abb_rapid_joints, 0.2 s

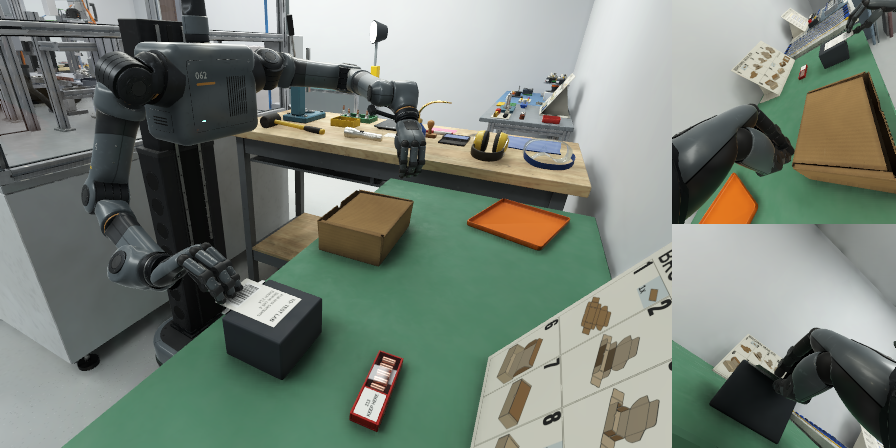R joints -17 16 10 97 -25 27 44, 544 -395 901, 91 9 -40, 40 4 91, 0, tips 17 36 124, 24 53 124, 6 53 125, -13 51 122. L joints 52 72 -53 111 86 -44 -2, 608 159 971, 8 -11 -99, -64 76 -13, 0, tips 15 -45 121, 24 -51 125, 6 -50 124, -13 -51 121. Torso joints 637. Base. Camera 948 -728 1275, -47 76 -44, 84 54 3
T_ROB_R: MoveAbsJ [-16.9,15.6,10.2,97.1,-24.8,26.7,44.2], vmax, fine, tool0;
T_ROB_R: g_MoveTo 0.4;
T_ROB_R: Set_thumb [17.1,36.3,123.6];
T_ROB_R: Set_index [24.1,53.4,123.9];
T_ROB_R: Set_middle [5.6,53.0,124.9];
T_ROB_R: Set_ring [-12.9,50.9,121.6];
T_ROB_L: MoveAbsJ [52.4,72.3,-52.5,111.0,86.0,-44.3,-2.3], vmax, fine, tool0;
T_ROB_L: g_MoveTo 0.0;
T_ROB_L: Set_thumb [15.4,-45.2,121.5];
T_ROB_L: Set_index [23.8,-50.7,124.5];
T_ROB_L: Set_middle [5.6,-49.9,123.9];
T_ROB_L: Set_ring [-13.0,-51.3,120.7];
Set_torso [637.4];
Set_base [0.0,0.0,0.0];

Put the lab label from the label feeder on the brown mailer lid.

T_ROB_R: MoveAbsJ [-16.8,15.7,10.1,97.1,-24.8,26.7,44.2], vmax, fine, tool0;
T_ROB_R: g_MoveTo 0.0;
T_ROB_R: Set_thumb [18.1,50.8,119.1];
T_ROB_R: Set_index [24.0,49.2,122.3];
T_ROB_R: Set_middle [5.6,49.7,123.0];
T_ROB_R: Set_ring [-13.0,48.2,121.2];
T_ROB_L: MoveAbsJ [52.4,72.2,-52.5,110.9,86.0,-44.3,-2.3], vmax, fine, tool0;
T_ROB_L: g_MoveTo 0.6;
T_ROB_L: Set_thumb [21.6,-74.6,104.1];
T_ROB_L: Set_index [21.8,-30.2,113.8];
T_ROB_L: Set_middle [5.6,-40.0,118.2];
T_ROB_L: Set_ring [-13.4,-51.2,120.8];
